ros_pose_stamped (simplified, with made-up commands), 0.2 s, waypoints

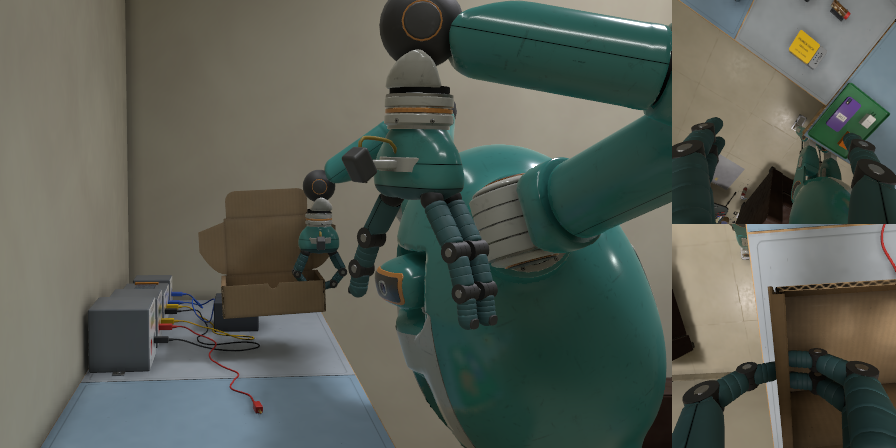R 207 -547 898, -1 0 -100, 100 -3 -1, 4, tips 0 -12 129, 12 9 131, -12 9 130. L 265 471 1092, 0 0 -100, 50 -87 0, 126, tips 0 75 145, 12 -74 147, -12 -74 147. Base. Camera 443 1126 1224, -16 -98 -10, -99 16 1
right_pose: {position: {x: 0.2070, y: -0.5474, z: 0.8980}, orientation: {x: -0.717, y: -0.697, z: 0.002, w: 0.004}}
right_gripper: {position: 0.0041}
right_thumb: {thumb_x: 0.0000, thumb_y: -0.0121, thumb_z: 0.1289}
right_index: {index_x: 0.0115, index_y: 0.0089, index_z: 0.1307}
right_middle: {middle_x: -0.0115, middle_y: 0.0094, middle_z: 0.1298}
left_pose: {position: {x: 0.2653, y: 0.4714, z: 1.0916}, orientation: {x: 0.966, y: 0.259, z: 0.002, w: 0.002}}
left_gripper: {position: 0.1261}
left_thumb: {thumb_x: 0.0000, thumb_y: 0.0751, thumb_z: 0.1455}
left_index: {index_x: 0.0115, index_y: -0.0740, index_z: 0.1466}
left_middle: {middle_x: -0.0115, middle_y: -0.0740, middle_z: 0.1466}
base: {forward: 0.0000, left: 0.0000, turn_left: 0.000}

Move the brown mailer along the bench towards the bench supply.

right_pose: {position: {x: 0.2073, y: -0.5484, z: 0.8630}, orientation: {x: -0.717, y: -0.697, z: 0.002, w: 0.003}}
right_gripper: {position: 0.0000}
right_thumb: {thumb_x: 0.0000, thumb_y: 0.0000, thumb_z: 0.1218}
right_index: {index_x: 0.0115, index_y: -0.0060, index_z: 0.1208}
right_middle: {middle_x: -0.0115, middle_y: -0.0013, middle_z: 0.1237}
left_pose: {position: {x: 0.2656, y: 0.4716, z: 1.0916}, orientation: {x: 0.966, y: 0.259, z: 0.002, w: 0.002}}
base: {forward: 0.0001, left: -0.0001, turn_left: 0.000}
